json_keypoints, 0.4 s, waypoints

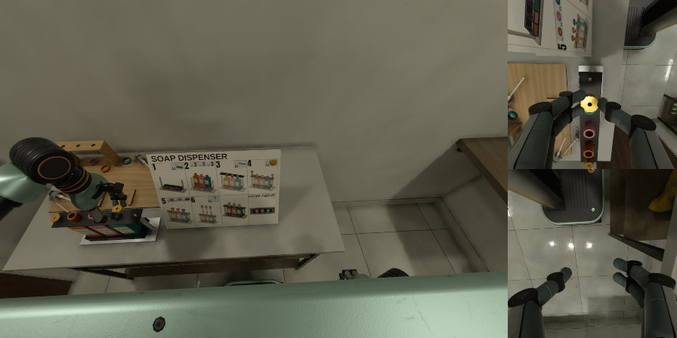R 129 -300 819, 0 -1 -100, 100 0 0, 59, tips 0 -39 145, 12 38 146, -12 38 146. L 362 384 1012, 0 0 -100, -100 3 0, 15, tips 0 15 145, 12 -17 146, -12 -17 147. Base. Camera 122 3 1545, 56 -3 -83, -5 -100 0
{"right": {"points": [128.8, -299.0, 939.4, 89.4, -299.7, 819.3, 168.9, -299.7, 819.5], "thumb": [0.0, -38.7, 145.4], "index": [11.5, 37.9, 146.4], "middle": [-11.5, 37.9, 146.4]}, "left": {"points": [362.8, 384.7, 1131.9, 344.7, 384.6, 1011.9, 379.8, 383.7, 1011.8], "thumb": [0.0, 15.0, 145.4], "index": [11.5, -16.8, 146.4], "middle": [-11.5, -17.5, 146.7]}, "base": [0.0, 0.0, 0.000]}

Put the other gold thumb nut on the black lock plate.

{"right": {"points": [128.6, -302.6, 938.1, 88.8, -303.1, 818.1, 169.0, -303.0, 818.2], "thumb": [0.0, -39.0, 145.4], "index": [11.5, 39.0, 146.6], "middle": [-11.5, 39.0, 146.6]}, "left": {"points": [362.7, 380.2, 1133.7, 352.0, 380.3, 1013.7, 372.4, 379.8, 1013.7], "thumb": [0.0, 2.6, 140.4], "index": [11.5, -7.1, 143.1], "middle": [-11.5, -6.0, 142.9]}, "base": [0.0, -0.8, 0.000]}
